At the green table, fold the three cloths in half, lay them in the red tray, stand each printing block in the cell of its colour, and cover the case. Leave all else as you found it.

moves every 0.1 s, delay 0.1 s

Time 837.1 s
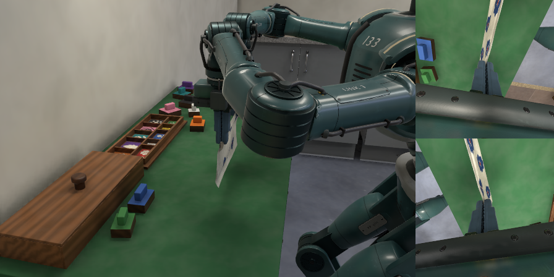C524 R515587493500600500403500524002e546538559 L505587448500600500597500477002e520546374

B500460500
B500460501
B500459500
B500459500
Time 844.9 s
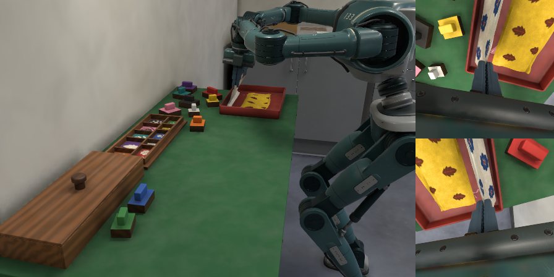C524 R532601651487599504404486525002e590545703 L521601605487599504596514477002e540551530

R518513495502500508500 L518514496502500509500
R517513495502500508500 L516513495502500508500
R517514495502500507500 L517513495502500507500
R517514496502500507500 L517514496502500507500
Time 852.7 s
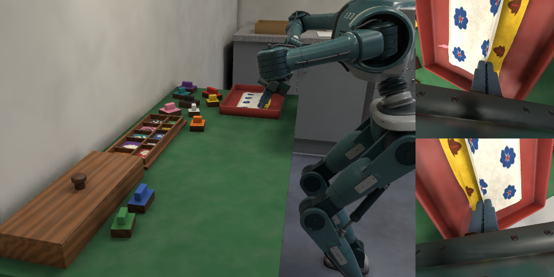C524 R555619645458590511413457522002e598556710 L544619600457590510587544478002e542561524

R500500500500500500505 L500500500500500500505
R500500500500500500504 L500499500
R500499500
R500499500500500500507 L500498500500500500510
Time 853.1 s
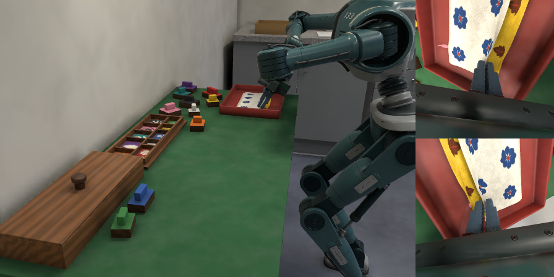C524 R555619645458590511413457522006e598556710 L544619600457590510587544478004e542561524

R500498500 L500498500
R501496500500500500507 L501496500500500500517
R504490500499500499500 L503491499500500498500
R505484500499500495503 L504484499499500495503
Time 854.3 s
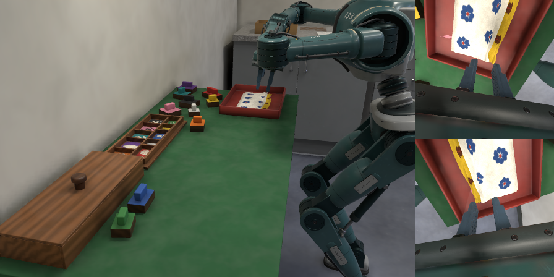C524 R555601645486599504406485531027e597546710 L545601598485599503597515483027e541553523

R497492500499506498500 L498492486500493498500
R497492500499506498505 L498492483500493498505
R497493500499506498500 L498493480500493498500
R497494499499507498500 L498493477500493498500
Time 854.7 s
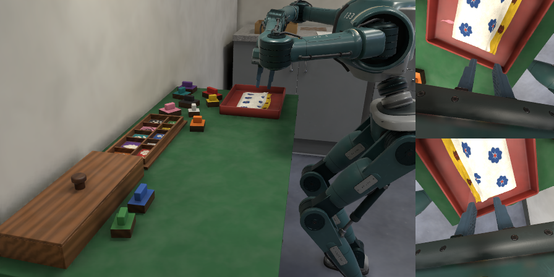C524 R554598645489599504409488539032e596545709 L545598592488599502599512493032e542552517

R497494499499507498500 L498493472500493498500
R497493499499507498500 L497494467500493498500e512494467
R497493498499507498500 L497494462500492497500
R497495497499508498503 L498494458500492497500
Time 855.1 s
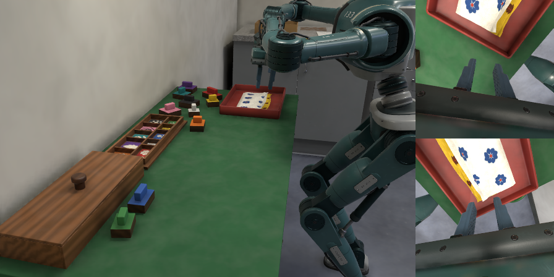C524 R553595645492600503412491547032e595543708 L544595581491600501600509502032e546550506

R497497497499508498500 L498496453499492497503
R497495498499507498500 L498496450499492497500
R498495497499507498496 L498496448500492497497
R498497497499507498500 L499497449500493498500
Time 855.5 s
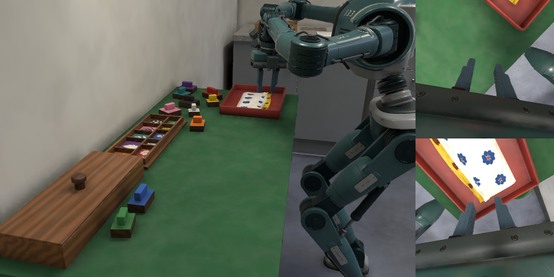C524 R552593643496600502419495558035e593542706 L543593559495600500599505516035e556549488

R498498497499507498500 L500498451500493498500
R499499497499506498500 L500499455499494498500
R499499497499504498500 L500499459499495498500
R499500498499504499500 L500499463500495498500
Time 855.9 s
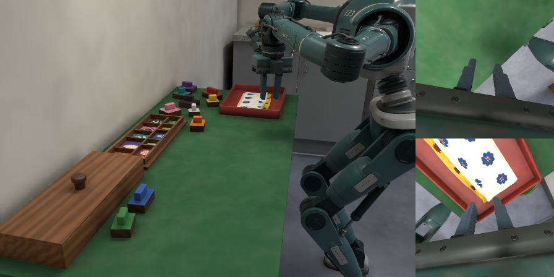C524 R551592642498600501424498565031e592541705 L543592541498600500597502524031e573548472

R500500498499504499500 L500499467500496499500
R500500499500503499504 L501500474500497499500
R500500499 L500500486
R500500500500500500497
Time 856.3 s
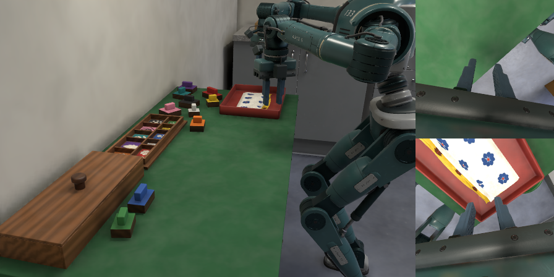C524 R551592641500600500427500569035e591542705 L543592527500600501596500529031e585546465

L500500500
hold
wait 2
B501501501
B503505504
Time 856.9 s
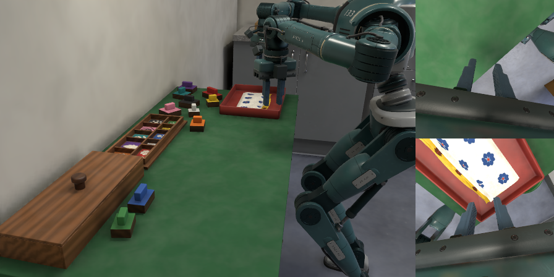C524 R551592641500600500427500569032e591542705 L543592526500600500595500530031e586546465

B507512510
B511519516
B515525521
B518530525
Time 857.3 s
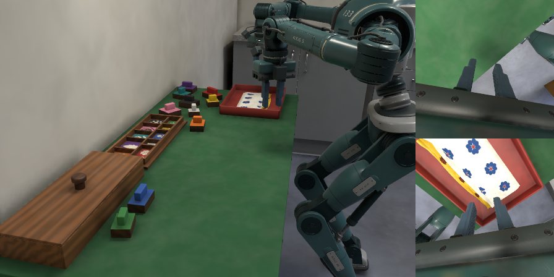C524 R548592637500600500426500567032e584542700 L542592522500600500595500532031e586546460

B520533527
B522535529
B522536530
B521535530
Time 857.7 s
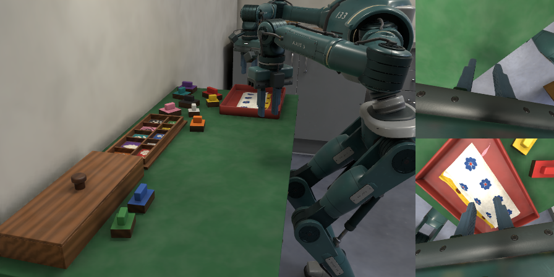C524 R534592619500600500421500562032e565542683 L537592504500600500592500538031e585546444

B519532527
B516528523
B513523519
B510517514
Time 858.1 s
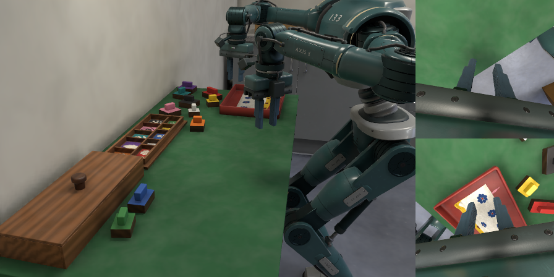C524 R519592595500600500416500554032e547542665 L533592481500600500588500547031e586546428

B506510509
hold
hold
B501500500
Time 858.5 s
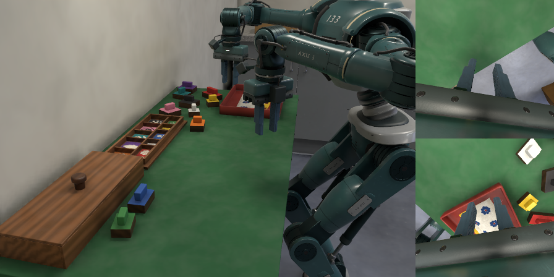C524 R515592588500600500414500552032e541542658 L532592473500600500587500549031e587546422

B502502502
B503504503
B503505503
B503505504
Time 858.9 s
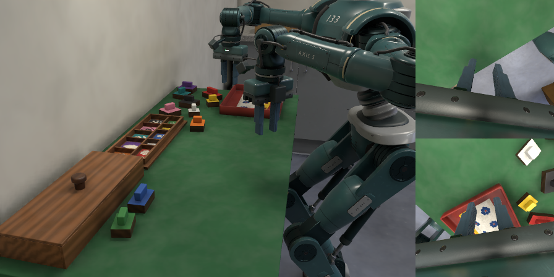C524 R515592587500600500414500551032e540542657 L532592473500600500587500550031e587546422

B503505505
B504506505
B504507505
B504507506
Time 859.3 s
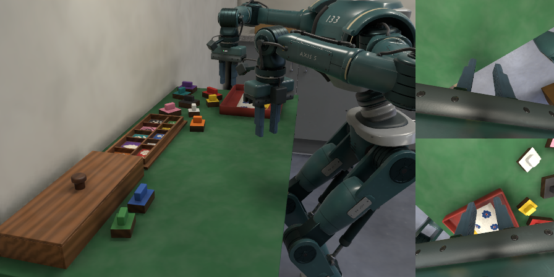C524 R513592583500600500414500550032e537542654 L532592470500600500586500551031e587546419

B505507507
B505508507
B505509507
B505509507
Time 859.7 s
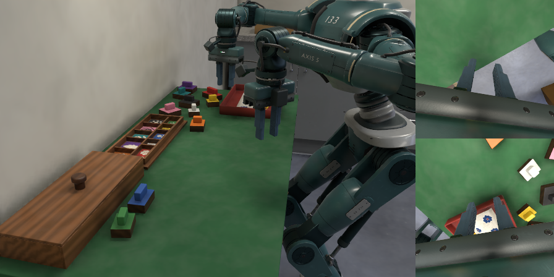C524 R511592579500600500413500549032e533542649 L531592466500600500585500552031e587546416

B506509508
B506509508
B506509508
B506510508
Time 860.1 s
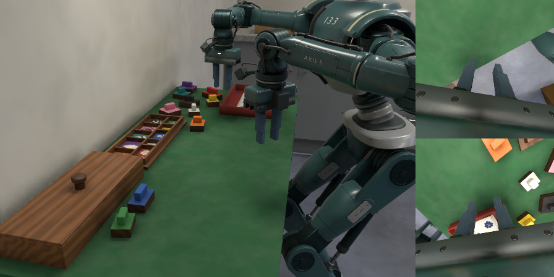C524 R507592572500600500412500547032e529542644 L531592459500600500584500554031e588546411

B506510508
B506510508
B506509508
B505509507
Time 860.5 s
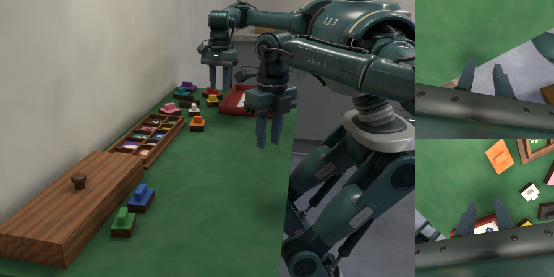C524 R505592565500600500410500545032e524542638 L531592453500600500583500556031e589546407

B505508507
B505508507
B505508507
B505507506
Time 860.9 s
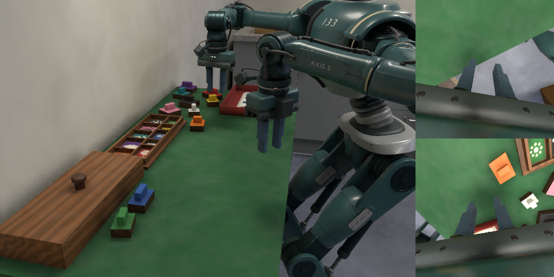C524 R502592560500600500410500543032e520542632 L531592448500600500582500558031e590546402

B504507505
B504506505
B503506505
B503505504
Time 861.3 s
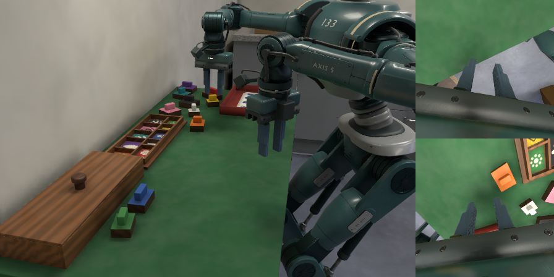C524 R500592555500600500409500541032e517542628 L531592444500600500581500559031e591546399

B503504503
B502503503
hold
B501501501
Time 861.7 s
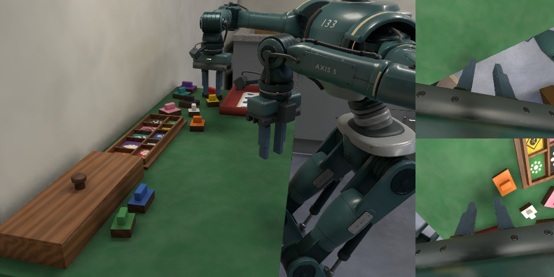C524 R499592552500600500408500540032e515542625 L531592441500600500580500560031e591546397

hold
hold
hold
hold
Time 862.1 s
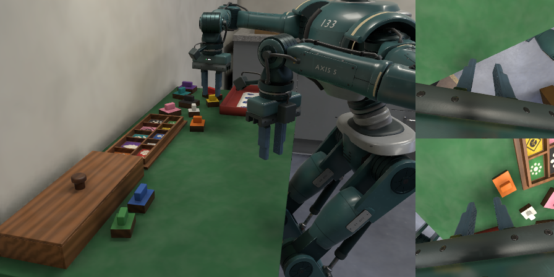C524 R499592551500600500408500540032e515542624 L530592440500600500580500560031e591546397

hold
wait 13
R497500509498497500500
R493501519497494501500
R489503529495491501500
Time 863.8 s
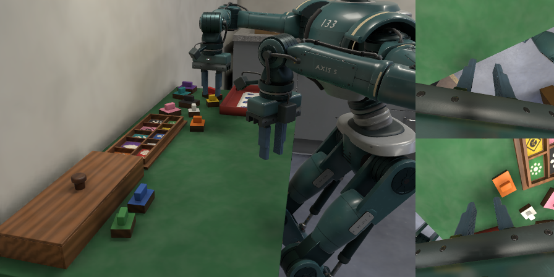C524 R498592552500600499408500538032e516542626 L531592440500600500580500560031e591546397

R487504534494489501500
R486507536493488501500
R487508535493488502500
R488510532493489502500
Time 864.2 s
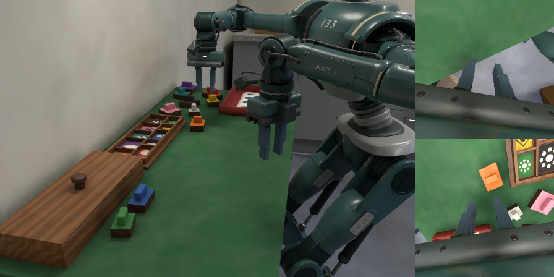C524 R493594566499600491403502524032e525545639 L531592440500600500580500560031e591546397

R489510529494489501500
R489512528494488501500
R488514528493488502500
R488516527494488502500
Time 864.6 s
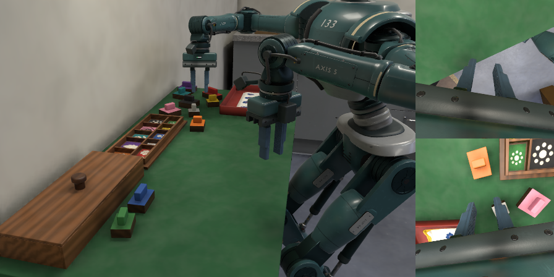C524 R488598579500598481400501507032e535548648 L531592440500600500580500560031e591546397

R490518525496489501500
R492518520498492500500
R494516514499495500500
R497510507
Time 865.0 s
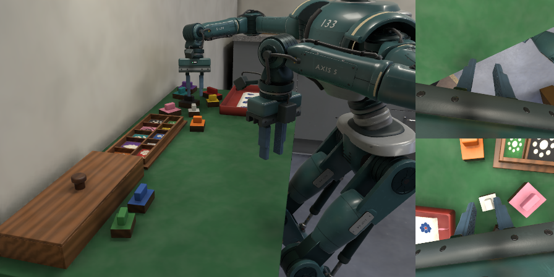C524 R484606589502597474400500492032e540551652 L531592440500600500580500560031e591546397

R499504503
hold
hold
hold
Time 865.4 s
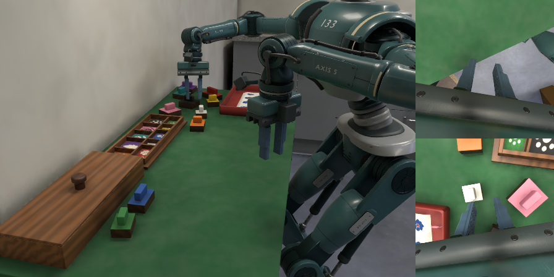C524 R483608591502597474400500490032e540551652 L531592440500600500580500560031e591546397

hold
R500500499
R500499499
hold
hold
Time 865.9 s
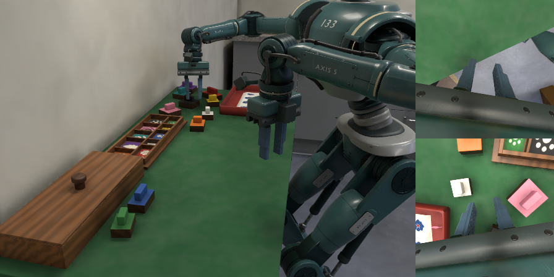C524 R483608591502597474400500490032e540551652 L531592440500600500580500560031e591546397

hold
R505501496500501500500
R510502492500502500500
R515502490500503500500
R517502490500503500500
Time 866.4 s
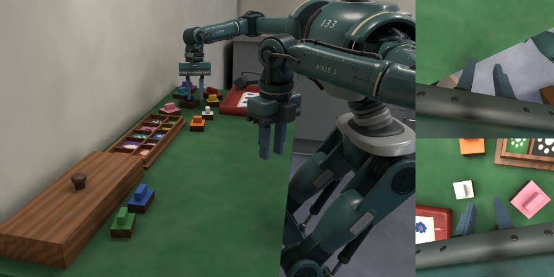C524 R485608589502597474400500492032e541551652 L531592440500600500580500560031e591546397

R517502489500503500500
R517502489500503500500
R515501490500503500500e503497502
R513501491500503499500e501496501
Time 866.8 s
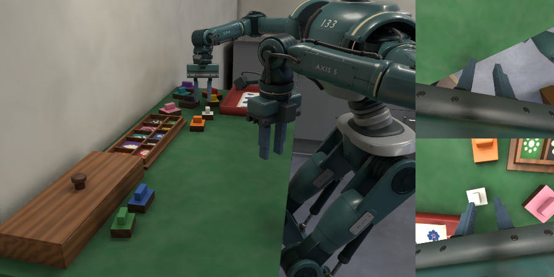C524 R492609585500597474400500496032e543551654 L531592440500600500580500560031e591546397

R507501494
R503501498
hold
hold
hold
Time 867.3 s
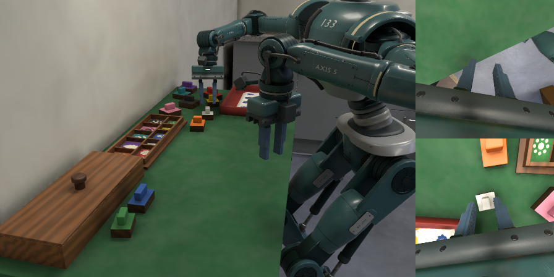C524 R496610582501597474400500499032e543551654 L531592440500600500580500560031e591546397

hold
hold
R500500501
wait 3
R500505500e501506501 Le499505500
R500510500
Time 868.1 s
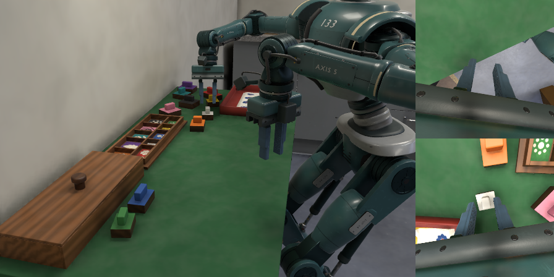C524 R496610583501597474400500499032e543550654 L531592440500600500580500560031e591546397

R500513500
R499512500
R499513500
R499511500
